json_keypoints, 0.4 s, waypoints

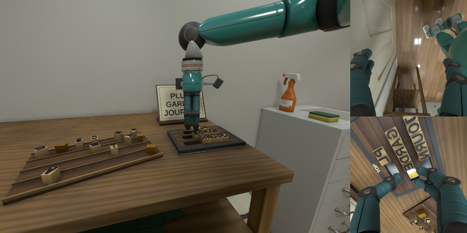R 428 -407 58, -4 1 -100, -60 80 3, 24, tips 0 -21 146, 12 22 147, -12 17 146. L 193 339 275, 1 0 -100, -50 -87 -1, 126, tips 0 75 145, 12 -74 147, -12 -74 147. Base. Head -46 16. Camera 168 -67 199, 67 -69 -27, -72 -70 0
{"right": {"points": [433.2, -407.7, 177.8, 441.3, -424.4, 57.2, 415.1, -389.5, 58.6], "thumb": [0.0, -21.0, 145.8], "index": [11.5, 21.9, 146.9], "middle": [-11.5, 17.5, 145.5]}, "left": {"points": [192.4, 338.5, 395.3, 156.7, 275.8, 274.8, 230.0, 402.2, 275.9], "thumb": [0.0, 75.1, 145.4], "index": [11.5, -74.1, 146.5], "middle": [-11.5, -74.1, 146.5]}, "base": [0.0, 0.0, 0.000], "head": [-0.799, 0.276]}

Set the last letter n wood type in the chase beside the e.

{"right": {"points": [470.1, -337.5, 197.7, 475.0, -357.5, 77.3, 458.1, -315.3, 78.2], "thumb": [0.0, -21.5, 145.8], "index": [11.5, 21.8, 146.8], "middle": [-11.5, 19.5, 146.0]}, "left": {"points": [192.7, 338.7, 395.2, 157.7, 275.4, 274.7, 229.3, 402.8, 275.6]}, "base": [-0.1, 0.0, 0.000]}
